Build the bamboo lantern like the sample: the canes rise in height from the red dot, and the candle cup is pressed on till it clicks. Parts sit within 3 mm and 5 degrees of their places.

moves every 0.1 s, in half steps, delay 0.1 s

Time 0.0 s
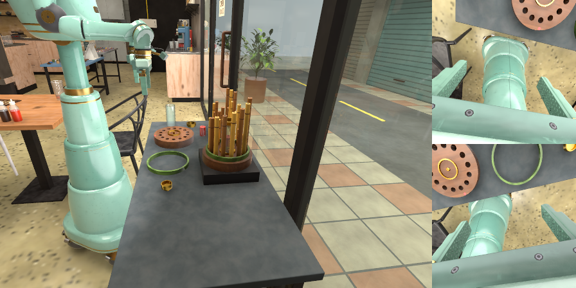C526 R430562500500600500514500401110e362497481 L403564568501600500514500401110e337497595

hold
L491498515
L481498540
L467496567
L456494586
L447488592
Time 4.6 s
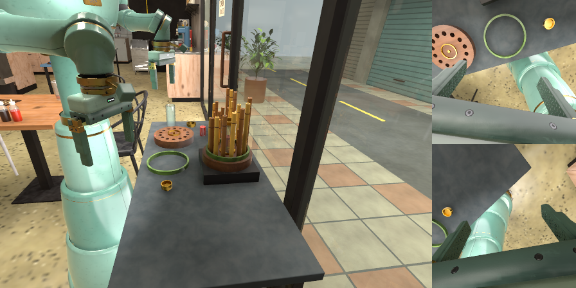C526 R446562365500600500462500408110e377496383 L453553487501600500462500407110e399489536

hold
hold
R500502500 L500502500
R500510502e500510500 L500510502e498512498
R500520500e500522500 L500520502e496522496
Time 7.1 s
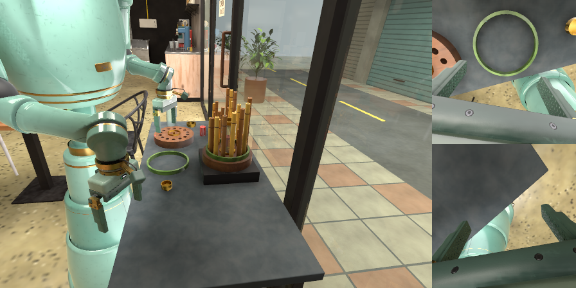C526 R446607365499600500462500408110e377539383 L453598487500600500462500407110e397531533

R500542500e500542500 L500540500e498542498
R500538500e500542500 L500540500e498542498
R500540500e500542500 L500540500e498542498
R500540500e500542500 L500540500e498542498
R500540500e500542500 L500540502e498542498
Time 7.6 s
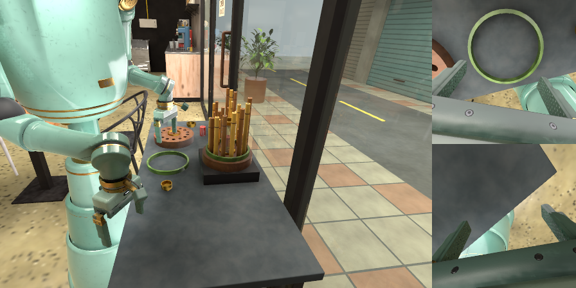C526 R446619365499600500462500408110e377550383 L453609487501600500462500407110e397542533

R500540500e500542500 L500540502e498542498
R500540500e500542500 L500540500e498542496
R500534500e498542502 L500536498e496542496
R500526500e498540504 L500526498e494538494
R500518500e500526502 L498516500e494526494
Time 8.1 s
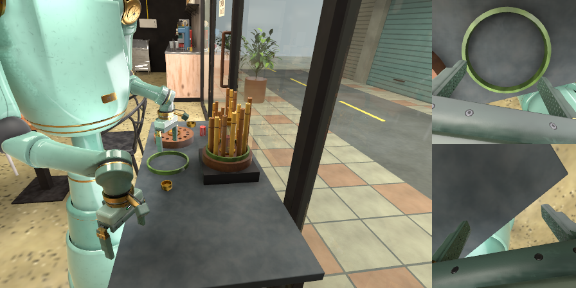C526 R446629365500600500462500408110e377562383 L453620487500600500462500407110e396553532

R500508500e500512500 L500508500e496510496
hold
hold
hold
B501497500
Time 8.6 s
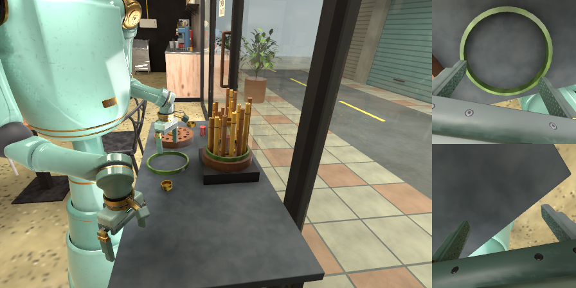C526 R446630365500600500462500408110e377565384 L453621487501600500462500407110e395557531

B503492500
B504491500
B503495500
hold
hold
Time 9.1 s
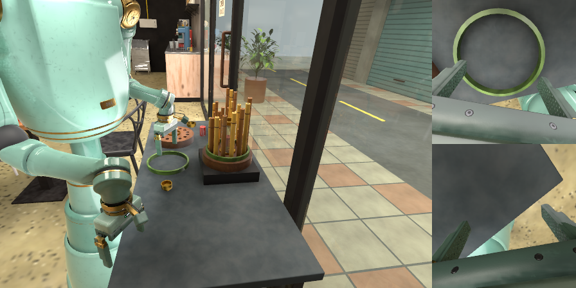C526 R446631361500600500462500408110e377565380 L453621484501600500462500407110e395557528

hold
hold
hold
hold
hold
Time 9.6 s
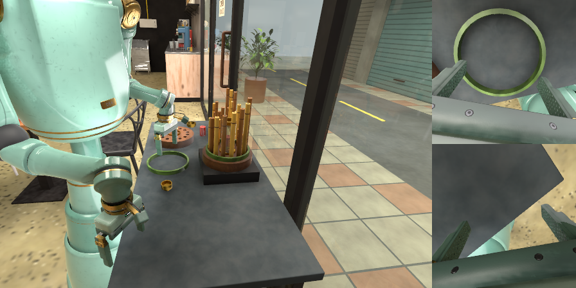C526 R446631362500600500462500408110e377565380 L453621484501600500462500407110e395557528

hold
hold
L497496516500498500460
L495496535500492500460
L492500549500480500460
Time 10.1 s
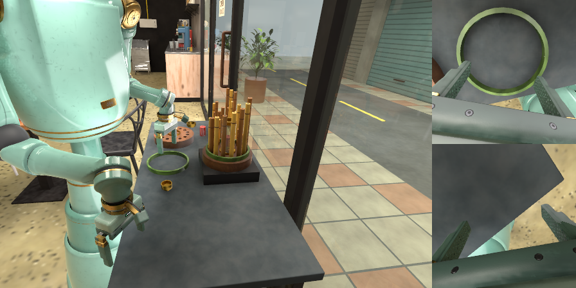C526 R446631362499600500462500408110e377565380 L453621487501600500463500407083e395556529

L490504555500470500460
L489508559500466500460
L489510559500464500500
L490518557500464500500
L490526551502464500500
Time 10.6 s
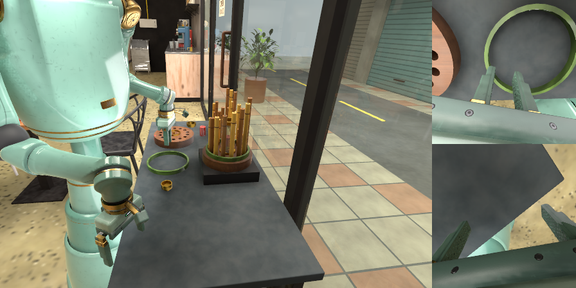C526 R446631362500600500462500408110e377565380 L450623502500600500491500400028e388551535

L493538537502468500500
L496546520500472500500
L499538510500484500500
L498524504
L498512500
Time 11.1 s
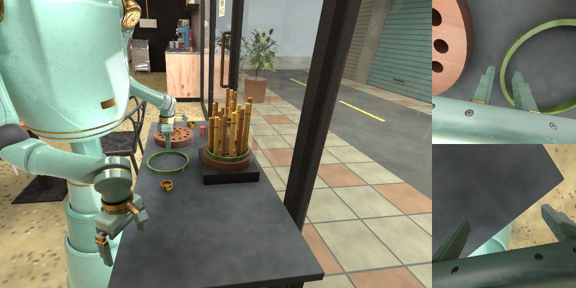C526 R446631362500600500462500408110e377565380 L449632509500600500514500401028e386551533

hold
hold
hold
L500510502
L500520502
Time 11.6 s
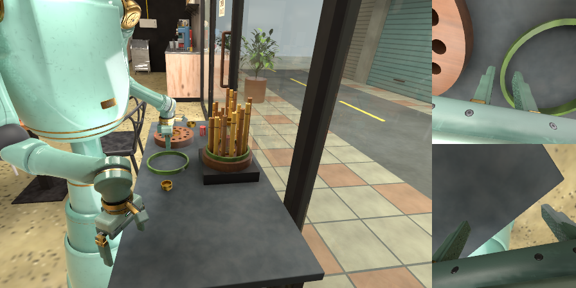C526 R446631362500600500462500408110e377565380 L449634509500600500514500401028e386551533

L502526500
L500526500500498500500
L500520500
L500512500
L500506500
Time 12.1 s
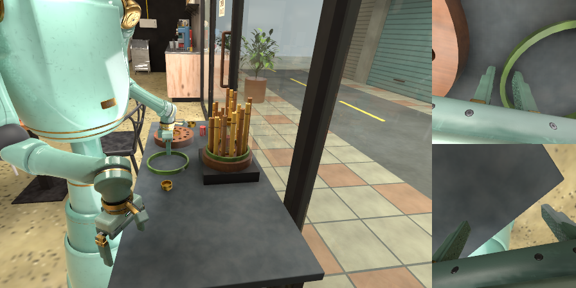C526 R446631362500600500462500408110e377565380 L449640509500600500515500401028e388552532

hold
hold
L500500500500500500472
hold
hold
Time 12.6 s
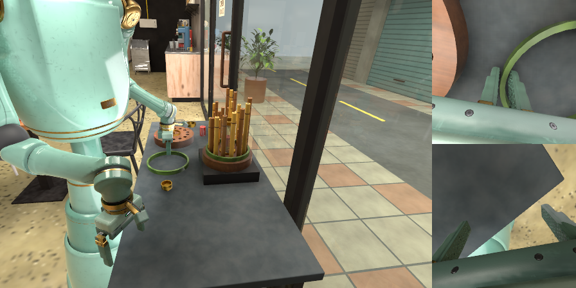C526 R446631362500600500462500408110e377565380 L449640509500600500515500401007e388553531

hold
L500496500
L500482500
L498468502
L499462510
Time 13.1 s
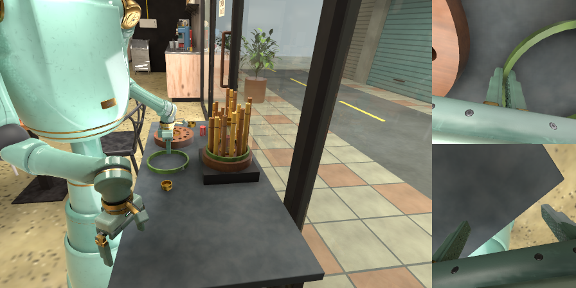C526 R446631362499600500462500408110e377565380 L449638509500600500515500401007e388552532

L498460522
L498452546
L497444570
L497452587
L495466597
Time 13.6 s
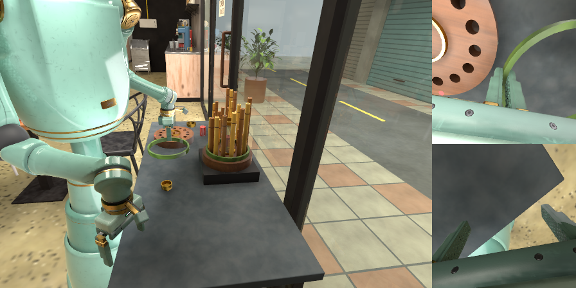C526 R446631362500600500462500408110e377565380 L448625521500600500515500401007e384546540

L496482605
L494492607
L494498609
L494500609
L494502607
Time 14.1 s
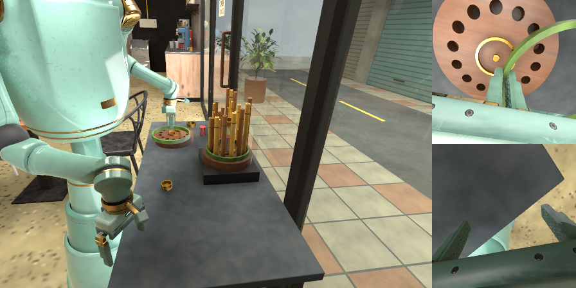C526 R446631362500600500462500408110e377565380 L447622549500600500515500401007e383533553

L494502601
L495502585e509488513
L497504564
L497510540
L500516520
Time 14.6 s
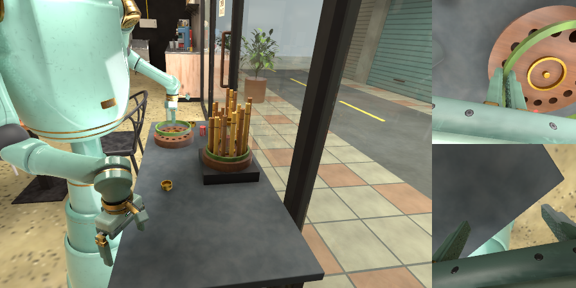C526 R446631362500600500462500408110e377565380 L446623571500600500515500401007e386528559

L501520508
L500520502
L498512500
hold
hold
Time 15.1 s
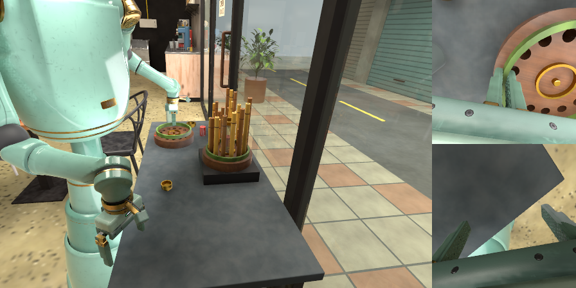C526 R446631362500600500462500408110e377565380 L446628573500600500515500401007e388530558

hold
L500500498
L500504498
L500506500
L500508500
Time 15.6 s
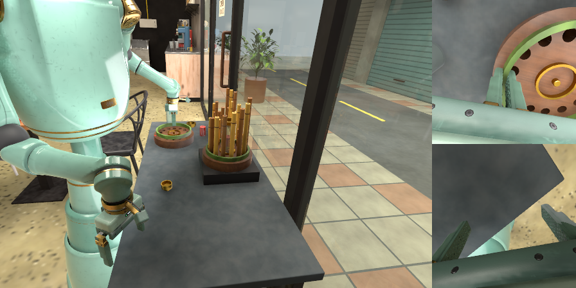C526 R446631362500600500462500408110e377565380 L446628573500600500515500401007e388531558

L500508500
L500508500
L500506500
hold
hold
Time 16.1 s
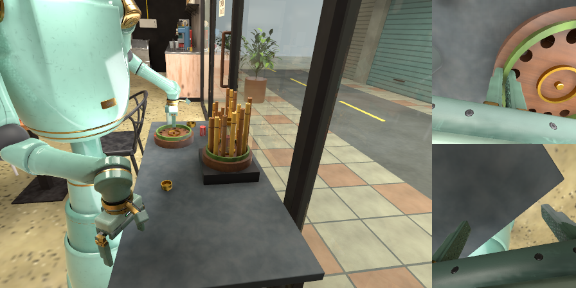C526 R446631362500600500462500408110e377565380 L446630573500600500515500401007e389532557

hold
L500500500500500500515
L500500500500500500511
hold
hold
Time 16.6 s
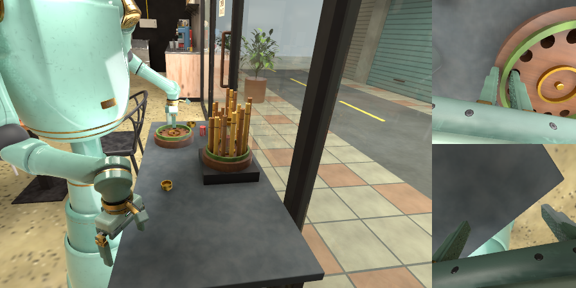C526 R446631362500600500462500408110e377565380 L446631573500600500515500401018e389532557

L500490500
L500474500
L501470490
L504476472
L512482443500498500540
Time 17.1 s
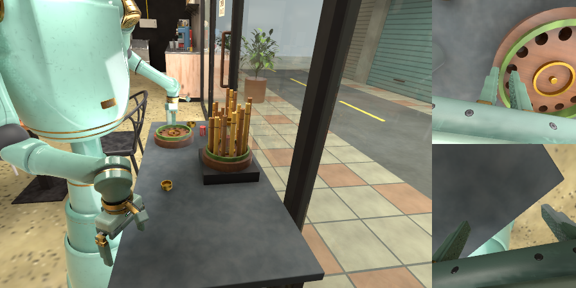C526 R446631362500600500462500408110e377565380 L446626571500600500515500401018e388530558

L515486415500498500540
L520488396500494500532e492526477
L520490390500488500500
L522492390498486500500
L522494390498484500500
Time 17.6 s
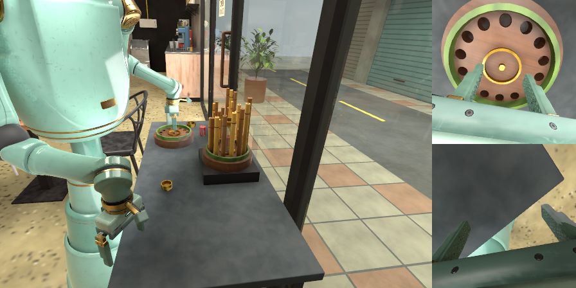C526 R446631362500600500462500408110e377565380 L450622547500600501521501402062e386534554

L519498388500484500500
L517502388500484500500e512556445
L517508388498486500500e513558435
L517516388498486500500
L520522390500484500500
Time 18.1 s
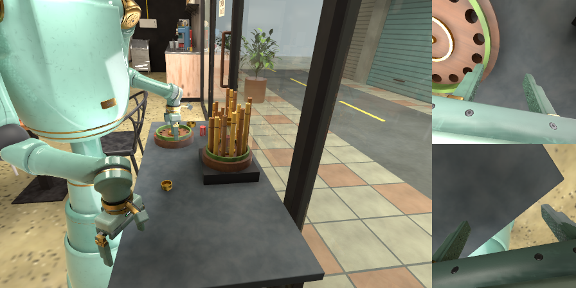C526 R446631362500600500462500408110e377565380 L456623517500600500535500406062e389547541

L522524394500484500500
L520520392500484500500
L513514389500486500500
L505506387500486498500
L501502388498484498500
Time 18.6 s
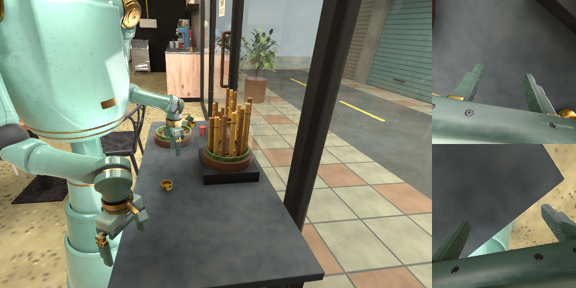C526 R446631362500600500462500408110e377565380 L460628487500600501548501412062e395560519

L499502388498484500500
L497502388500486500500e521512432
L497502386500486500500e537510459
L495502388500488500500e550510472
L496504398498492500500e552508476
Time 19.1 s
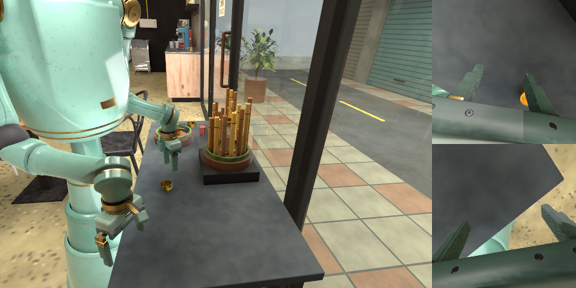C526 R446631362500600500462500408110e377565380 L460629457500600501560500420062e400564499

L496504416498496500500e551508480
L495504436e543504487
L497506460e532502494
L499506482e518500499
Le506500502
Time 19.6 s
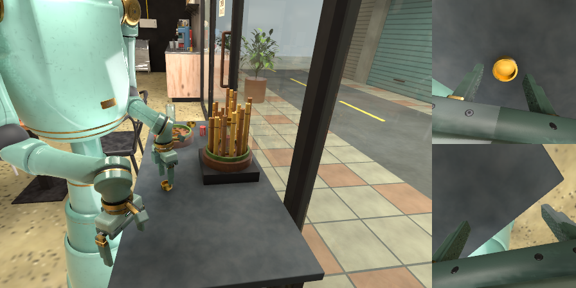C526 R446631362500600500462500408110e377565380 L459631439500600501562500422062e412565494

hold
hold
L500510498
L502520498
L502526500
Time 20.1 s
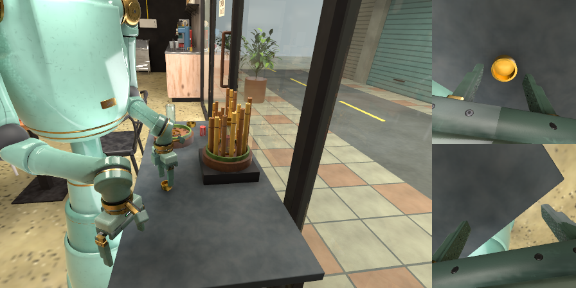C526 R446631362500600500462500408110e377565380 L459632438500600500562500421062e413565494

L500528500
L498524500
L500514500
L500506500
hold
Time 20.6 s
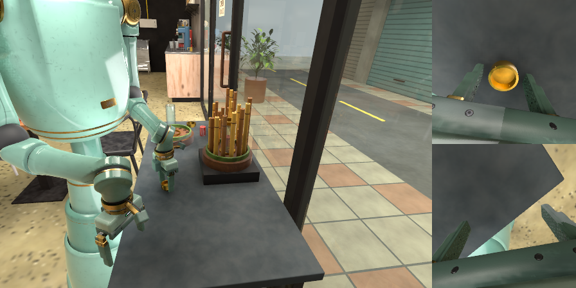C526 R446631362500600500462500408110e377565380 L459638438500600500562500422062e415566494

hold
L500498502500500498460
L500498502500500498460
L500500500500500500460
L500500500500500500490
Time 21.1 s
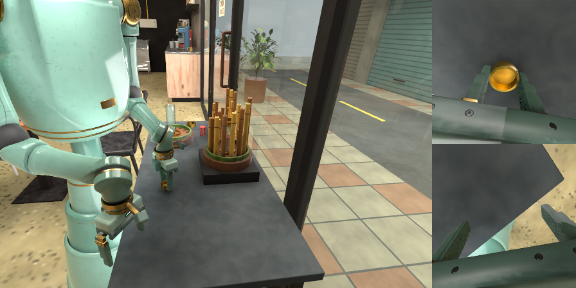C526 R446631362500600500462500408110e377565380 L459638439501600500562499421040e415566494

L500496500500500500490
L500484500500500500490
L498470502
L499472512e491502513
L500480530
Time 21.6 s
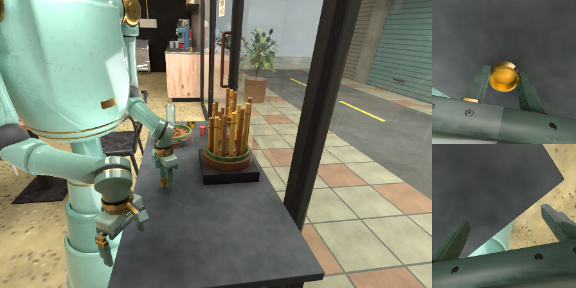C526 R446631362499600500462500408110e377565380 L459634439501600499562499421040e414566494

L505484560
L505486586500502502500
L504488600500506500500e486492581
L502488604502510500500e491486589
L502488606502512500500
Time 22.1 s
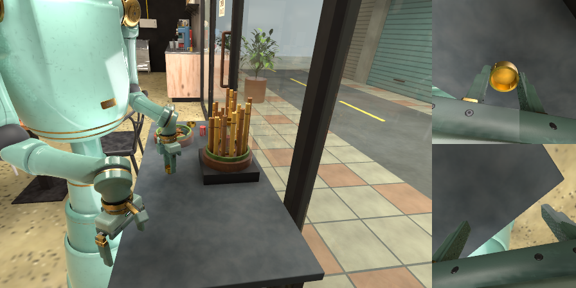C526 R446631362500600500462500408110e377565380 L460630459501600499559499420040e410565508

L502488606500512500500
L500488606500512500500
L496486605500512502500
L490480603500512502500
L484474602502510500500
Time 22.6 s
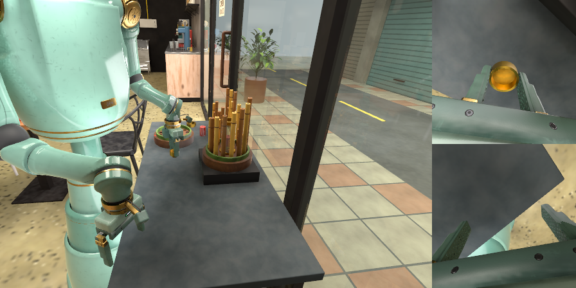C526 R446631362500600500462500408110e377565380 L460626487501600499550499413040e407557532

L482468600502510500500e487434591
L481466598500512500500
L484474602500512500500
L484484604500512500500
L484490606502512500500
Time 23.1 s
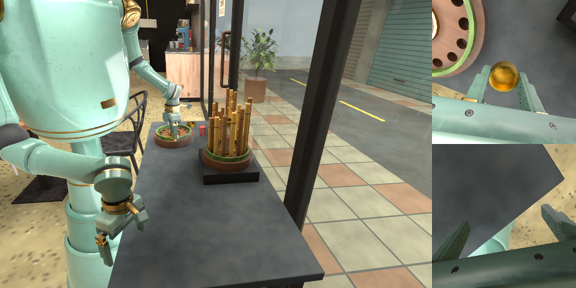C526 R446631362499600500462500408110e377565380 L455619514501600499540499409040e403539556

L482496606502512500500
L482500604502510500500
L482502600500508500500e484444525
L485504587
L487506569502502500500e480478506
